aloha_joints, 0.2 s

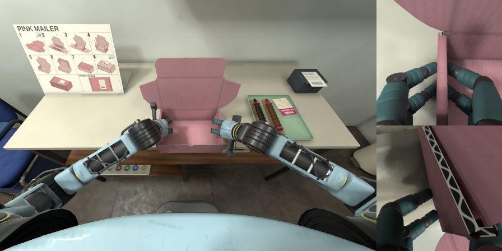R joints 16 53 -43 138 22 -70 -20, 436 -129 801, 63 26 -73, -2 95 31, 10, tips 18 -15 128, 19 12 128, -19 16 128, -19 -8 126. L joints 22 35 -51 130 6 -92 151, 451 114 788, 65 0 -76, 2 -100 2, 3, tips 19 11 129, 19 -8 128, -19 -8 128, -19 11 126. Torso joints 592. Base. Head 0 56. Camera 120 0 1280, 56 0 -83, 0 -100 0
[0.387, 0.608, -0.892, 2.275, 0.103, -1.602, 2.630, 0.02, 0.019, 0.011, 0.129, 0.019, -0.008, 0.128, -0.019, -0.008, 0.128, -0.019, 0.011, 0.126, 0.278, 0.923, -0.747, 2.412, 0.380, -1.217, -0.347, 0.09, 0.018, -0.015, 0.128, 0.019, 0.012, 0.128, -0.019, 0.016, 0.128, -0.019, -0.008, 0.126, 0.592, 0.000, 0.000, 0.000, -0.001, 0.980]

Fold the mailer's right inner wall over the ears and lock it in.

[0.371, 0.617, -0.899, 2.263, 0.082, -1.565, 2.644, 0.00, 0.019, -0.009, 0.118, 0.019, 0.021, 0.109, -0.019, 0.019, 0.109, -0.019, -0.007, 0.116, 0.271, 0.932, -0.737, 2.404, 0.396, -1.206, -0.340, 0.00, 0.019, -0.002, 0.123, 0.019, -0.009, 0.116, -0.019, -0.017, 0.107, -0.019, 0.009, 0.117, 0.591, 0.000, 0.000, 0.000, -0.001, 0.980]
